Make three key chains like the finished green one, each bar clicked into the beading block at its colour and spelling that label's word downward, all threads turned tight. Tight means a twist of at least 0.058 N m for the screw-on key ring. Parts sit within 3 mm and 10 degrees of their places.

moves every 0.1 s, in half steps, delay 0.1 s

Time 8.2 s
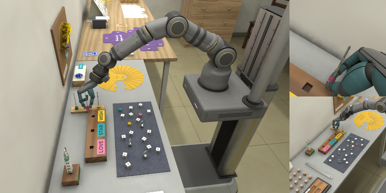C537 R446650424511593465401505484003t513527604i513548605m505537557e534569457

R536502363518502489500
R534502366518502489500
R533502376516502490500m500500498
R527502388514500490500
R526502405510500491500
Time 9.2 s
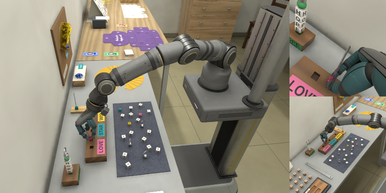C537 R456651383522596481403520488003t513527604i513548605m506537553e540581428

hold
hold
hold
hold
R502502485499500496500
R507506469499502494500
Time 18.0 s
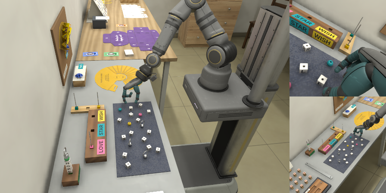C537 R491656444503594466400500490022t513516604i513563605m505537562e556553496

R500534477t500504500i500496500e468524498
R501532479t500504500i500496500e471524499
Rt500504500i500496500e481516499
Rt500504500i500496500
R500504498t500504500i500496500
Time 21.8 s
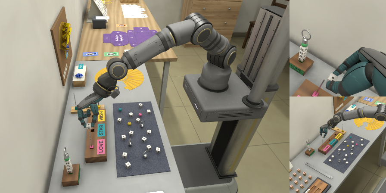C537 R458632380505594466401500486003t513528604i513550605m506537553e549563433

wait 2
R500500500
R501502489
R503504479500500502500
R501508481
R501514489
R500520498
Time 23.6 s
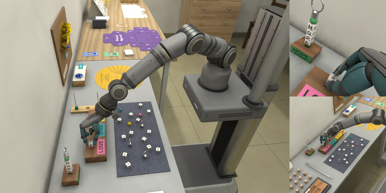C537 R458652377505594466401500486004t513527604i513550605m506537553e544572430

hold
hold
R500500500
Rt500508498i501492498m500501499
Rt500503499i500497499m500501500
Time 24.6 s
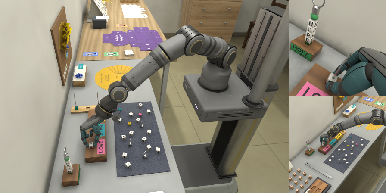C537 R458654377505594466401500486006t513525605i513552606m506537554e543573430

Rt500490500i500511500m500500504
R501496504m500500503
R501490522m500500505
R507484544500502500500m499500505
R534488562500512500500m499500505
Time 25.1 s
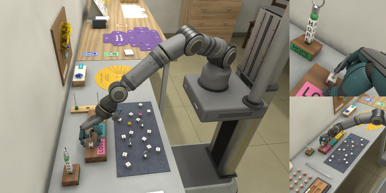C537 R458653378505594466401500486021t513516605i513563606m506537557e543572431

R565496568500524500500
R594504571500534498500
R609510572500540498500
R617514572500542498500
R619514571500542500500
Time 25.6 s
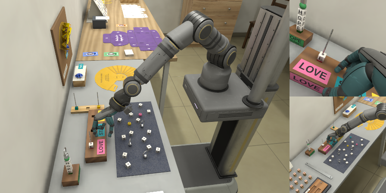C537 R470653390500594466400500500023t513515605i513564606m505536562e551560434

R612514569502540500500
R603512565502538500500e581468480
R584510553502532500500e564478484
R562508540500524500500e547484490
R537506526
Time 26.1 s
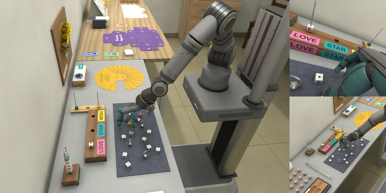C537 R490655402491594467403500526023t513515605i513564606m505536562e567551430

hold
hold
hold
hold
hold
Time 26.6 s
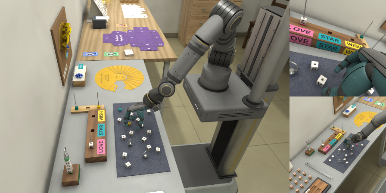C537 R495656405489594467405500531023t513515605i513564606m505536562e570550430

hold
hold
R500500500
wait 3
R496512493t500504500i500496500
R492524485t500506500i500494500
R491532480
R491530480t500505500i500494500
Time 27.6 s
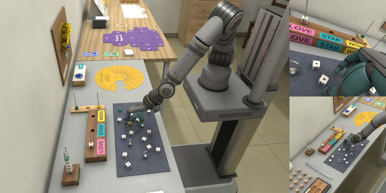C537 R495658404489594467405500531019t513517605i513561606m505536562e569551428

R494520485t500504500i500494500
Rt500504500i500494500
R500504498t500504500i500494500
Rt500505500i500493500
Rt500505500i500493500
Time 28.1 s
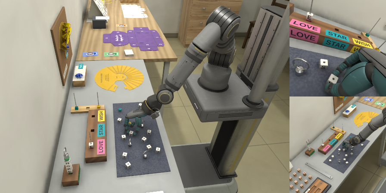C537 R494662401489594467405500531008t513524605i513552606m505536562e567555425

Rt500501500
Rt500505499i501494498
R498496500500498498500t501509497i502491496m500500498
R494472500t501513496i502489495m500500497
R484444496500496500500
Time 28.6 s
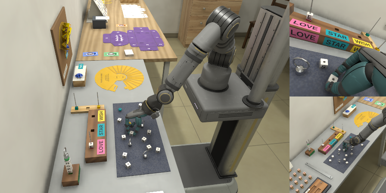C537 R494662401489594467405500531005t513525605i513548606m505537562e567555426

R460424479500486500500t501513496i502488496m501500497
R433420461500476500500
R409422449500466500500m500500497
R395426442500462500500
R388428441500460500500
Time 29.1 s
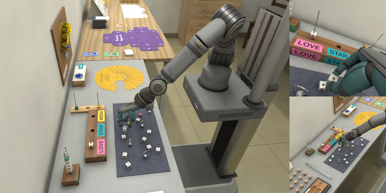C537 R486650396493594467402500521004t513526604i514549606m506537558e570553425

R388430441498460500500m500500498
R393432442498460500500e431544503
R400436447499464502500e431550503
R421448456499470502500i501487495m500500498e441548503
R440462468499478502500
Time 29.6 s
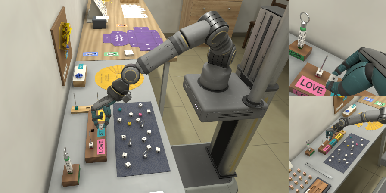C537 R465637384502594466400501495004t513526604i514549606m505537555e558560426

R465476482498486500500
Rm500501499
hold
hold
hold
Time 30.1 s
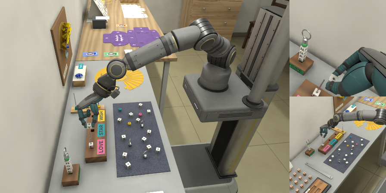C537 R458632380505594466401500485004t513526604i513549606m505538553e552565427

hold
R499502488500502500500
R500504477500504500500
R500510477
R500514485
R501520496500502500500
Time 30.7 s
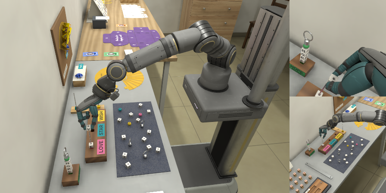C537 R458632377505594466401500486004t513526604i513549606m505538553e552567425

R500526500
R500546502
R500566502
R500578502
R500578502
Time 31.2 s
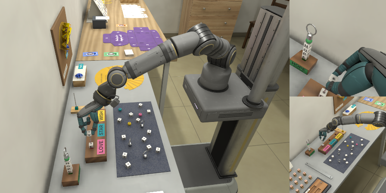C537 R458639377505594466401500487004t513526604i513548606m505538553e551570424

R499556502
hold
hold
hold
hold
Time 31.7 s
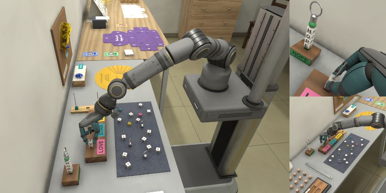C537 R458649377505594466401500487004t513526604i513548606m505538553e548574424

hold
R500500502t501506498i501494498
R500502502t500501500i500499500
Rt500499500i500501500
Rt500499500i500502500
Rt500498500i500502500
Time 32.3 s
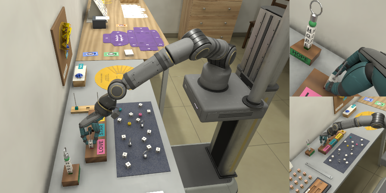C537 R458650377504594466401500487007t513524605i513550606m505538553e548574424

Rt500497500i499503500
Rt500492500i499510500m500499503
R500496506t500490500i500513500
R504488524t500493500m500499506
R515480542500498500500t500497500m500500504
R551478545500492500500i500501500m500500505
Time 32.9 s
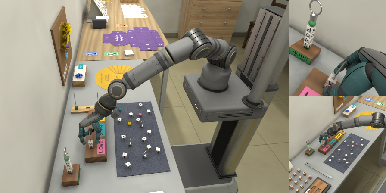C537 R458650377505594466401500487022t513515605i513562606m505537556e548573425

R587480536500484500500m500500504
R621484523500478500500
R636486515500474500500e531408581
R639488512500474500500
R637490511501474498500
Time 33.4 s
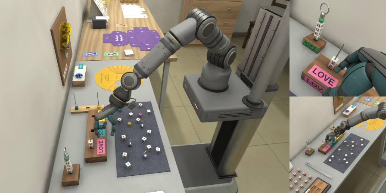C537 R474646384507594466402500478023t513515605i513564606m505536562e552557436

R635494513501474498500
R637496511502474500500
R625514512500474500500
R605538509498474500500
R573554504498478500500
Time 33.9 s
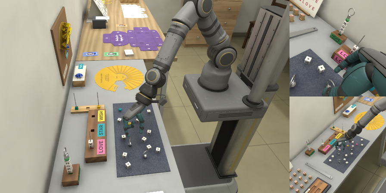C537 R500646386513594469407501463023t513515605i513563606m505537562e551549458

R541554500496482501500
R518542499
hold
hold
hold
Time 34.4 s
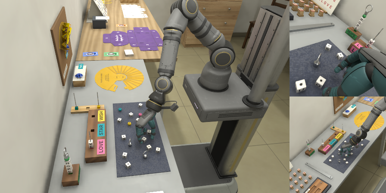C537 R509656386516594470412500453023t513515605i513563606m505537562e542557468

R500500500
R500500500
Rt500501500i500497500
R503508495t500506500i500492500
R508520490500502500500
R510528483500504500500t500506500i500492499
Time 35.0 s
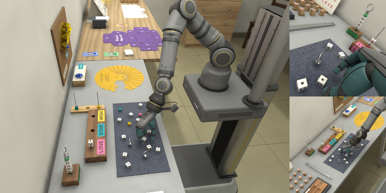C537 R510657386516594470412500452018t513517605i513559606m505537562e541558468

R512532481t500505499i500492499
R509524485t500505500i500493500
R506516490t500505500i500495500
Ri501494500
R500502500t500501500
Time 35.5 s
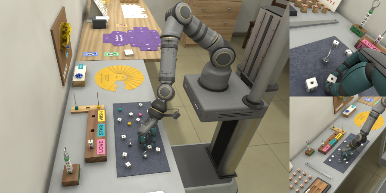C537 R512662383516594469411500454006t513524605i513550606m505537562e537563466

Rt500504499i501494498
Rt501509497i502491496m500500498
Rt501513496i502490496m500500497
hold
R496482501i501489496m500500497
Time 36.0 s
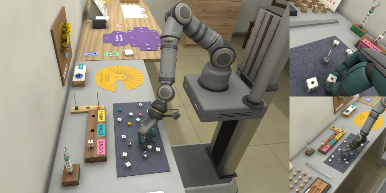C537 R512662383516594469411500454005t513525604i514548605m505537560e537563466

R492454500m500500497
R467434500500504500500
R434430498502512500500
R415438497500516500500t502511497m500500497
R416450494500516500500
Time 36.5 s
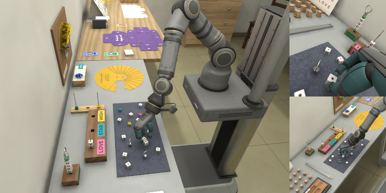C537 R506654383515594470410501457004t513525604i513548605m505537557e543556463

R429462495498512500500
R437470497498510500500m500500498
R437472497498510500500e555488406
R420462495498514500500e562498385
R399448492499518502500
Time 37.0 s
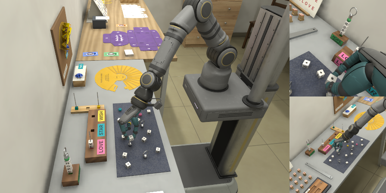C537 R492648382514594468407501464005t513525604i513548605m506537553e550551451

R381436493500522502500
R373438495502524501500
R373442497502524501500
R382446497501522504500
R402456498500518502500
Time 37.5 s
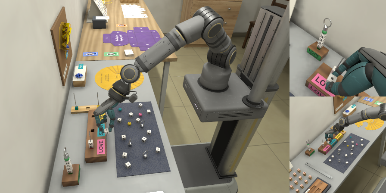C537 R470637380509594466403501478005t513525604i513548605m506537553e556557431

R427466498500514502500
R455480501
hold
hold
hold
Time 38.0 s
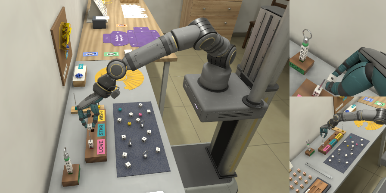C537 R458632380506594466401500485005t513525604i513548605m506537553e552565427

hold
hold
R500500490
R499502480500502500500
R499508480
R500514490
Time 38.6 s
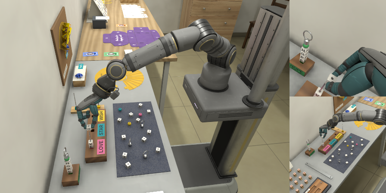C537 R458632378505594466401500485005t513525604i513548605m506537553e551566426

R500518498
R500526500
R500540502
R500552502
R499558502
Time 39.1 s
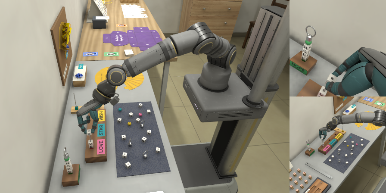C537 R458637377505594466401500486005t513525604i513548605m506537553e551568425

R500554502
R500538502
hold
hold
hold
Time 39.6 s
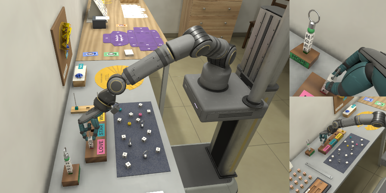C537 R458645377505594466401500486005t513525604i513548605m506537553e548571425

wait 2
R499502502t501506498i501494498
Rt500501500i500499500
Rt500499500i500501500
R500500500t500499500i500502500
Rt500498500i500502500
